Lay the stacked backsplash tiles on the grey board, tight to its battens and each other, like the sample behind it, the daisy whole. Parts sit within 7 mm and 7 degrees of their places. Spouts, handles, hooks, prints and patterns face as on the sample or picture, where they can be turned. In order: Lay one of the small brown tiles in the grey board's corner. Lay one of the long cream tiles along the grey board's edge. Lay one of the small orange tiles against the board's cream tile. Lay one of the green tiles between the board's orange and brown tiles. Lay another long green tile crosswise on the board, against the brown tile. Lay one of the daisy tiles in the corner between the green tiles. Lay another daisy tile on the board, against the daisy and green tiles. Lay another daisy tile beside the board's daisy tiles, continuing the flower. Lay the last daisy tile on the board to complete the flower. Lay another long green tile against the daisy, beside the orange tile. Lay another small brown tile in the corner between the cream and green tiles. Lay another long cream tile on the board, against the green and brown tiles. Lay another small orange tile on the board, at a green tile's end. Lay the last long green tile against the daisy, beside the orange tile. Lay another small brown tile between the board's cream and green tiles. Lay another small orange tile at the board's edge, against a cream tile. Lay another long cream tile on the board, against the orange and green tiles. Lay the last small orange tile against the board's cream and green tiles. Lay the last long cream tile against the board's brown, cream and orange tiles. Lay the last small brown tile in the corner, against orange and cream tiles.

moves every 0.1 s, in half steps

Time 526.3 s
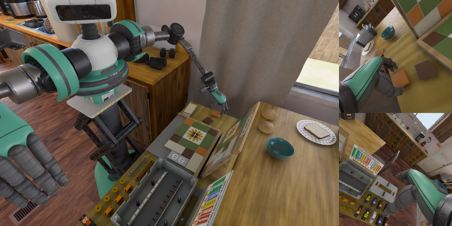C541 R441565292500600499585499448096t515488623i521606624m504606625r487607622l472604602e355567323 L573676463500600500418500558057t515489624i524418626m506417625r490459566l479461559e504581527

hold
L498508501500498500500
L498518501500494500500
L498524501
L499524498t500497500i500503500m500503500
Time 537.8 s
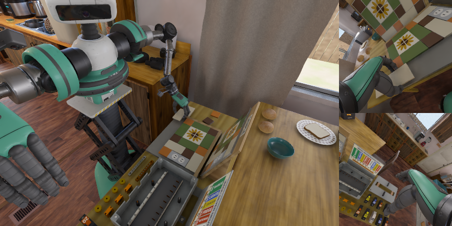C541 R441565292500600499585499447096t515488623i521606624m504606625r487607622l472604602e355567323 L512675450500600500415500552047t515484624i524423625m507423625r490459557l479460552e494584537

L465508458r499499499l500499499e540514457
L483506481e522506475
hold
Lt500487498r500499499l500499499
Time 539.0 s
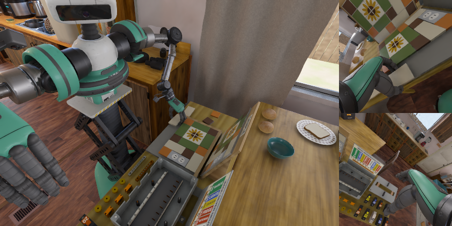C541 R441565292500600499585499448096t515488623i521606624m504606625r487607622l472604602e355567323 L508680445499600500415499553050t515486624i524422625m506421626r490458556l478459551e500587531

Lt500502500i500498500m500498500
Li500498500m500498500
L500498500499500498500
L497494503495500489500m500498500r500501502l500501501
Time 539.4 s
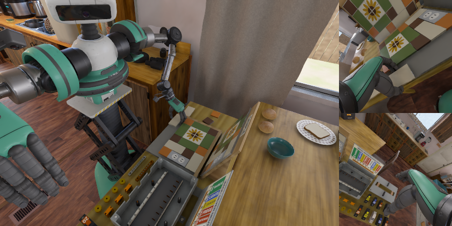C541 R441565292500600499585499448096t515488623i521606624m504606625r487607622l472604602e355567323 L508680445501600499415501553053t515487624i524420625m506419626r490458556l478459551e500587531

L495490504489500479500r500501506l501502505
L497488503486500478500
L504492498488500481500l500501503
L516496491493500490500r500500502l500500502
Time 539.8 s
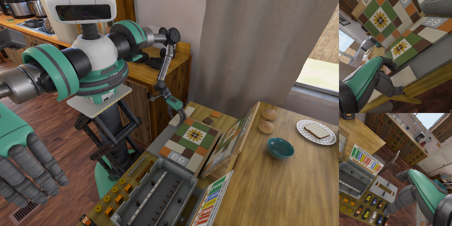C541 R441565292500600499585499448096t515488623i521606624m504606625r487607622l472604602e355567323 L509678446514599492416516553054t515488624i524420625m506418626r490459562l479461555e498588533

L526500485r500500502l500500502
L524500485
L516500491t500499500r500500502l500500502
Lr500500502
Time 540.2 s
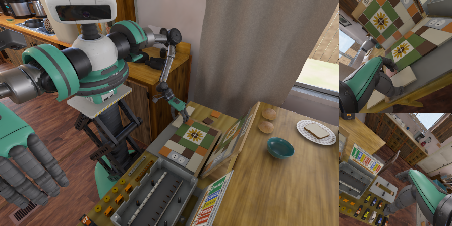C541 R441565292500600499585499448096t515488623i521606624m504606625r487607622l472604602e355567323 L513678443515598491417517553054t515488624i524420625m506418626r490459564l478461557e500589531

L502498499l501500502
hold
hold
L493498503r500501501
L488496507
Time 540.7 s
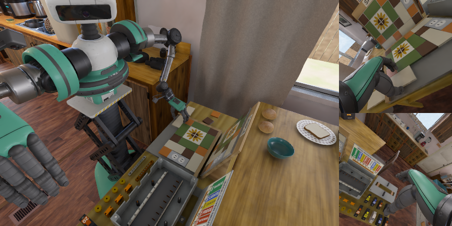C541 R441565292500600499585499448096t515488623i521606624m504606625r487607622l472604602e355567323 L513678443515598491417518553054t515488624i524420625m506418626r490459565l479461559e499588531

L488490507
L498484505
L521482509501500502500
L547486515502500504500t500502500i500498500m500499500
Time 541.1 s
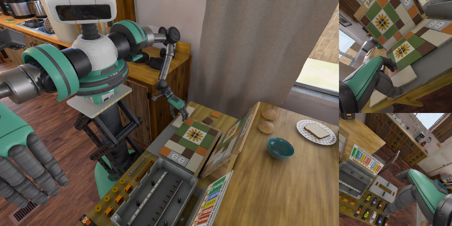C541 R441565292500600499585499448096t515488623i521606624m504606625r487607622l472604602e355567323 L513675445515599491417517553054t515488624i524420625m506418626r490460566l479461559e497587534

L572492522502500506500
L587494526502500506500
L600496532505500507500
L605498534505500507500
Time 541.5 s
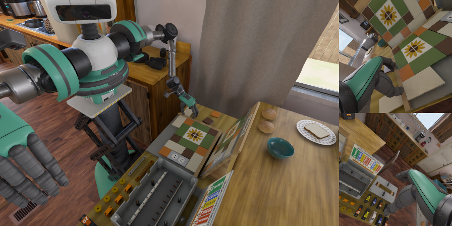C541 R441565292500600499585499448096t515488623i521606624m504606625r487607622l472604602e355567323 L530674450511599494416512553057t515489624i524418625m507418626r490460566l479461559e494583538

L607498533505498507500
L607500533505498507500
L607502533506500508500
L605504534506500508500
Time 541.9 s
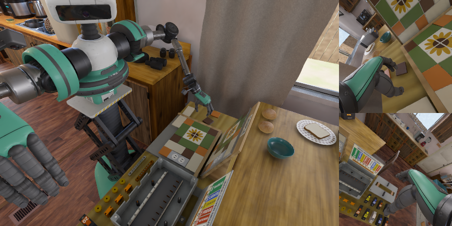C541 R441565292500600499585499448096t515488623i521606624m504606625r487607622l472604602e355567323 L552674457505600497415506553057t515489624i524418625m507418626r490460566l479461559e496582536

L603508533503500507500
L595512529503498507500
L570518522
L542518513503500501500
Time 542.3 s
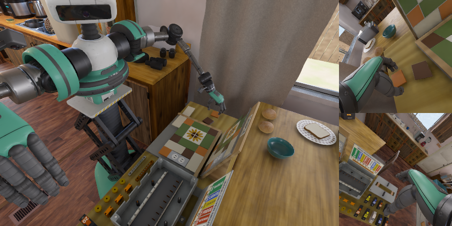C541 R441565292500600499585499447096t515488623i521606624m504606625r487607622l472604602e355567323 L571677463500600499415500552057t515489624i524418625m507418626r490460566l479461559e502583529

L517514508
hold
hold
hold
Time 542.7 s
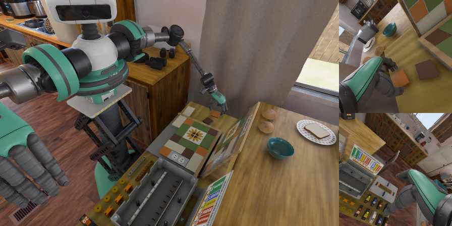C541 R441565292500600499585499448096t515488623i521606624m504606625r487607622l472604602e355567323 L573679464500600500415500553057t515489624i524418625m507418626r490460566l479461559e503584528

hold
L497510499500498500500
L497518499500496500500
L498524501e510502487
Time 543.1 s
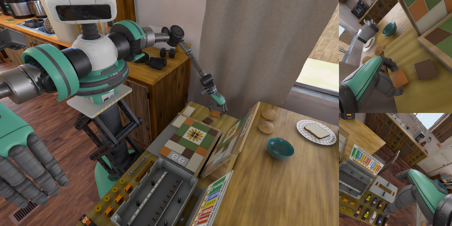C541 R441565292500600499585499448096t515488623i521606624m504606625r487607622l472604602e355567323 L573681464500600500414500552057t515489624i524418625m507418626r490460566l479461559e504584527

L498522501t500497500i500503500m500503500
L500514500t500495500i500505500m500506500
L501508502t500495500i500505500
Lt500495500i500505500m500506500
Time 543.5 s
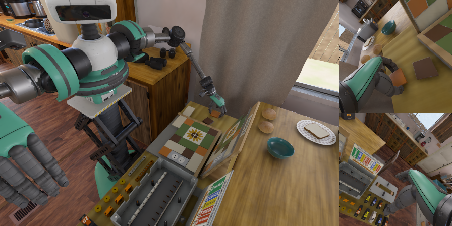C541 R441565292500600499585499447096t515488623i521606624m504606625r487607622l472604602e355567323 L573683464500600500414500551050t515486625i524421625m507421626r490460566l479461559e505585526

Lt500501500i500501500m500506500
Lt500497500i500501500m500502500
Lt501491499i499503500m500503499r500499498l500500498
L496502502t501485498i499506499m499505498r500500497
L494488500l500500497
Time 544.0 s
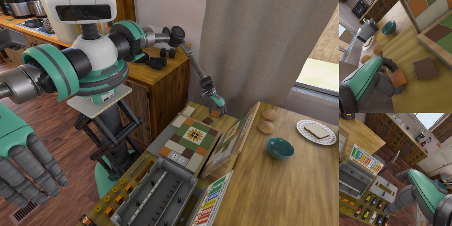C541 R441565292500600499585499448096t515488623i521606624m504606625r487607622l472604602e355567323 L573683464500600500414501551048t515485624i524422626m507422625r490460565l479461558e505585526

L488472497t500486498i500508499m500508498r500500497
L467460484r500500497l501499498
L442460470r500500497l501499498
L421470462r500500497l501499498
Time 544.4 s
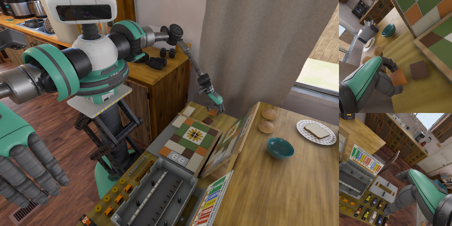C541 R441565292500600499585499448096t515488623i521606624m504606625r487607622l472604602e355567323 L566677461500600500414500551047t515485624i524423625m507423625r490460561l479460555e501583530

L409482458
L400492453500502500500r500500497l500500498
L397496452
L395500451t501486498i499507499r500499498l500500498
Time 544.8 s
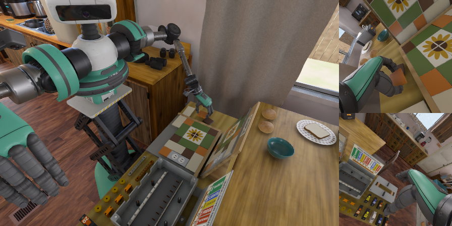C541 R441565292500600499585499448096t515488623i521606624m504606625r487607622l472604602e355567323 L546674452501600500415501552047t515485624i524423625m507423625r491460558l479460553e498583533

L395500451
L396500449e517510480
L397500450501502502500r499499499l500499499e522514471
L397500450e526518465
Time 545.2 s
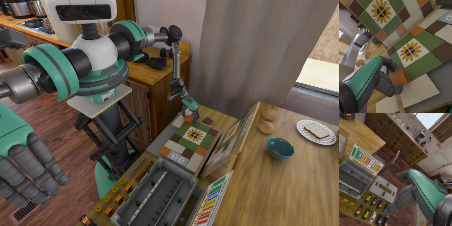C541 R441565292500600499585499448096t515488623i521606624m504606625r487607622l472604602e355567323 L525674441500600500415500552047t515485624i524423625m507423625r490459557l479459552e501586530

L395502453500502500500e531524454
L397502452t502486498r500499499l500499499
L403506456
L427506466499502503500
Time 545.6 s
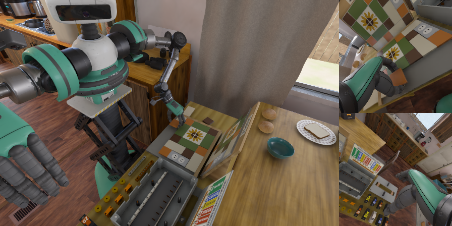C541 R441565292500600499585499448096t515488623i521606624m504606625r487607622l472604602e355567323 L504675432501600500415500553047t515485624i524423625m507423625r490458556l478458551e508592519

L451508477
L478506490
L492502497
hold
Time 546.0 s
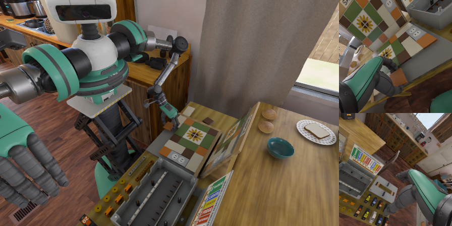C541 R441565292500600499585499448096t515488623i521606624m504606625r487607622l472604602e355567323 L497676428500600500416500553047t516485624i524423625m507423625r490458556l478458551e509595514

hold
hold
L502504499502500499500
L501508497
L501514497
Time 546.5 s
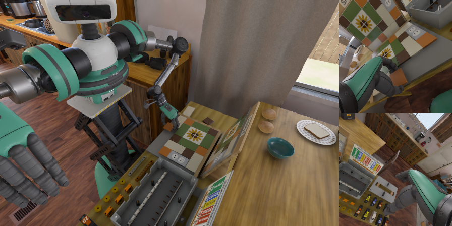C541 R441565292500600499585499448096t515488623i521606624m504606625r487607622l472604602e355567323 L497678428500600501416500554047t516485624i524423625m507423625r490458556l478458551e510596514

L500516500t500490499i499506499m499505499r500499500
L502514504t500497500i500502500m500502500
L502508506t500501500i500499500m500499500r500501500
L502504506t500501500i500498500r500501500
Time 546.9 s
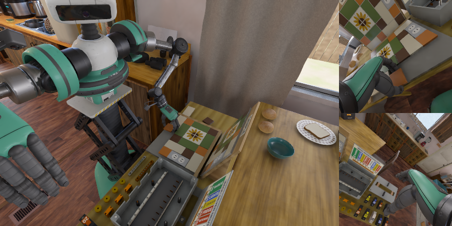C541 R441565292500600499585499448096t515488623i521606624m504606625r487607622l472604602e355567323 L498680429500600501416500554049t515486625i524423625m507422625r490457556l478458551e510597513

Lt500501500i500498500m500498500
Lt500502500i500498500m500498500
L500498500499500498500i500498500m500498500
L497494503493500490500t500501500m500498500r500500501l500501501
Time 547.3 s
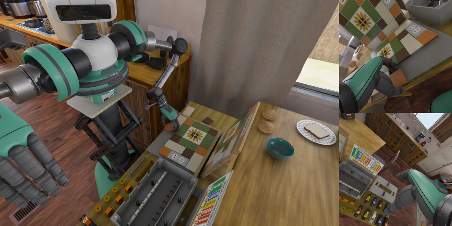C541 R441565292500600499585499448096t515488623i521606624m504606625r487607622l472604602e355567323 L498680429501600500416501554054t515488625i524420625m507420625r490458556l478458551e509597514

L494490507487500479500r500501504l501503503e494508507
L497490503484500478500r500501507l500501504
L506492498489500483500t500499500l501502504
L516496491493500490500l500501505
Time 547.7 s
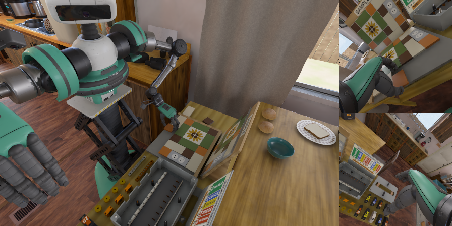C541 R441565292500600499585499448096t515488623i521606624m504606625r487607622l472604602e355567323 L499678429515599491417517553054t515488625i524419625m507419625r490459562l479460555e508599515

L524498485r500501503
L522500486r500500502l500500503
L516500491r500500502
hold
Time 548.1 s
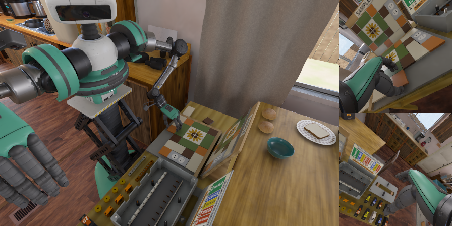C541 R441565292500600499585499448096t515488623i521606624m504606625r487607622l472604602e355567323 L503678427515598491417518553054t515488625i524419625m507419625r490460565l478461559e509599514

L502500499
hold
hold
L494498502
L488496507
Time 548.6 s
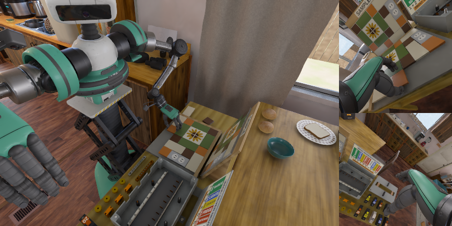C541 R441565292500600499585499448096t515488623i521606624m504606625r487607622l472604602e355567323 L502678427515598491417518553054t515488625i524419625m507419625r490459565l479461559e509599514

L490490507l500500501
L497482508r500500501
L510482519501498502500
L524488537502498506500t500502500i500498500m499498500
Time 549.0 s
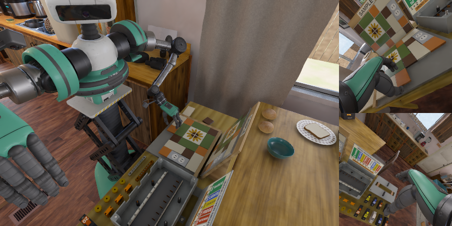C541 R441565292500600499585499448096t515488623i521606624m504606625r487607622l472604602e355567323 L502675430515599491416517552054t515488625i524419625m507419625r490459566l478461560e508597517

L539494557505498507500e473454564
L550498572506498508500
L557498582506498508500
L559500588506498508500
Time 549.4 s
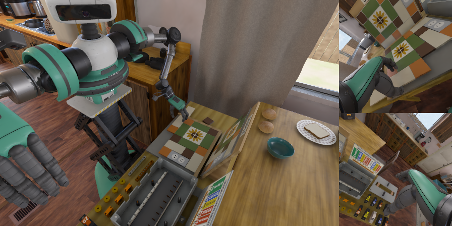C541 R441565292500600499585499448096t515488623i521606624m504606625r487607622l472604602e355567323 L513675445509599495415510552057t515489625i524418625m506417625r490459566l478461560e499587532

L561500587506496508500
L561502587507496510500
L560506585507498510500
L555512579504498509500
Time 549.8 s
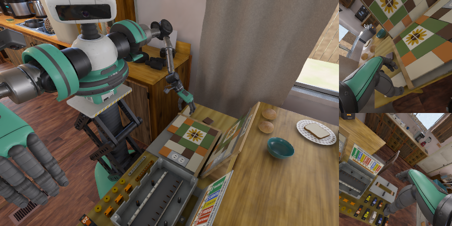C541 R441565292500600499585499448096t515488623i521606624m504606625r487607622l472604602e355567323 L525676463502600499414502550057t515489625i524417625m506417625r490459566l478461560e486580544

L539518557502498506500
L523518534
L508512514
hold
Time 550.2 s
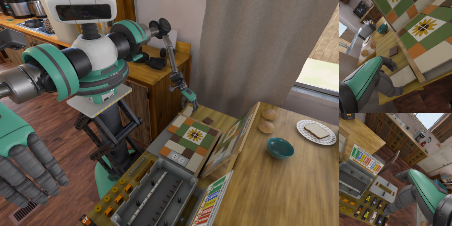C541 R441565292500600499585499448096t515488623i521606624m504606625r487607622l472604602e355567323 L529679470500600500413500550057t515489625i524417625m506417625r490459566l478461560e483579546

hold
hold
L500500500
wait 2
L500508500501500502500
L499518498
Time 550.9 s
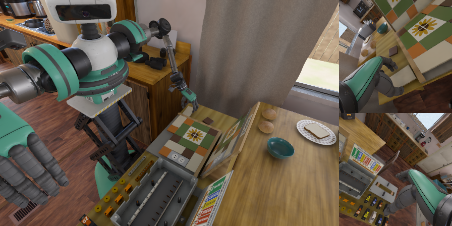C541 R441565292500600499585499448096t515488623i521606624m504606625r487607622l472604602e355567323 L529679470500600500413500550057t515489625i524417625m506417625r490459566l478461560e484579545

L499522498
L500522500t500497500i500503500m500503500
L500516500t500495500i500505500m500505500
L500508500i500505500
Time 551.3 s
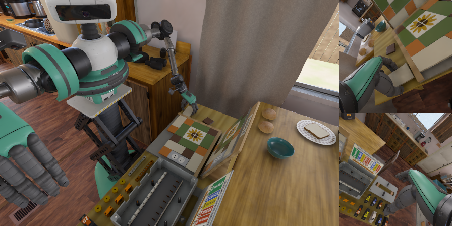C541 R441565292500600499585499448096t515488623i521606624m504606625r487607622l472604602e355567323 L529684469500600500413500550053t515487625i524420625m506419625r490459566l478461560e486581544

Lt500496500i500505500m501505500
Lt500496500i500505500m500505500
Lt500501500i500505500m501500500
Lt500497500i500501500m500501500
L498500501t500491499i499503500m500503499r500500498l501500498
L498486501t501485498i499505499m500506498r500500497
